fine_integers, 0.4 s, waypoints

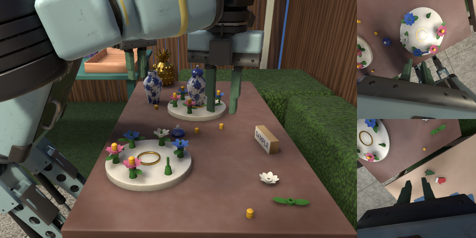R 483 -380 282, 0 0 -100, 94 -35 0, 27. L 305 -69 254, -1 0 -100, -75 -66 1, 22. Base. Camera 396 -845 461, 2 92 -40, 100 -3 -1
48291,-38000,28179,25801,17889,-25,2708,30510,-6851,25365,28614,-12857,-58,2244,0,0,0

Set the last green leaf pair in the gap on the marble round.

48276,-38014,28182,25798,17881,-6,2708,30504,-6853,25360,28621,-12863,-66,2244,162,-697,882
